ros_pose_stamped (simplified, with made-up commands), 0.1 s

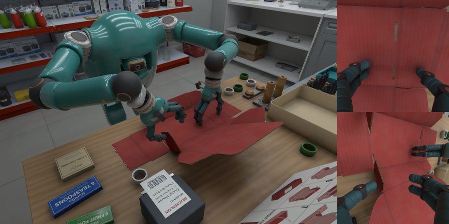R 600 -120 905, 1 56 -83, -2 83 56, 59, tips 0 -39 137, 12 38 139, -12 38 139. L 546 110 818, 2 -1 -100, 0 100 -1, 93, tips 0 55 145, 12 -52 146, -12 -57 147. Base. Camera 1023 -425 1335, -67 47 -58, 58 82 -2
right_pose: {position: {x: 0.6002, y: -0.1196, z: 0.9045}, orientation: {x: -0.009, y: 0.956, z: 0.293, w: 0.006}}
right_gripper: {position: 0.0593}
right_thumb: {thumb_x: 0.0000, thumb_y: -0.0389, thumb_z: 0.1374}
right_index: {index_x: 0.0115, index_y: 0.0375, index_z: 0.1387}
right_middle: {middle_x: -0.0115, middle_y: 0.0375, middle_z: 0.1385}
left_pose: {position: {x: 0.5461, y: 0.1101, z: 0.8183}, orientation: {x: -0.001, y: 1.000, z: -0.004, w: 0.008}}
left_gripper: {position: 0.0928}
left_thumb: {thumb_x: 0.0000, thumb_y: 0.0553, thumb_z: 0.1453}
left_index: {index_x: 0.0115, index_y: -0.0521, index_z: 0.1459}
left_middle: {middle_x: -0.0115, middle_y: -0.0572, middle_z: 0.1466}
base: {forward: 0.0000, left: 0.0000, turn_left: 0.000}

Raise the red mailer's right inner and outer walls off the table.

right_pose: {position: {x: 0.5900, y: -0.1540, z: 0.9243}, orientation: {x: 0.023, y: 0.956, z: 0.293, w: 0.016}}
right_gripper: {position: 0.0636}
right_thumb: {thumb_x: 0.0000, thumb_y: -0.0408, thumb_z: 0.1403}
right_index: {index_x: 0.0115, index_y: 0.0399, index_z: 0.1411}
right_middle: {middle_x: -0.0115, middle_y: 0.0404, middle_z: 0.1414}
left_pose: {position: {x: 0.5453, y: 0.1116, z: 0.8055}, orientation: {x: -0.001, y: 1.000, z: -0.003, w: 0.006}}
left_gripper: {position: 0.0926}
left_thumb: {thumb_x: 0.0000, thumb_y: 0.0546, thumb_z: 0.1459}
left_index: {index_x: 0.0115, index_y: -0.0531, index_z: 0.1466}
left_middle: {middle_x: -0.0115, middle_y: -0.0567, middle_z: 0.1464}
base: {forward: 0.0001, left: -0.0001, turn_left: 0.000}
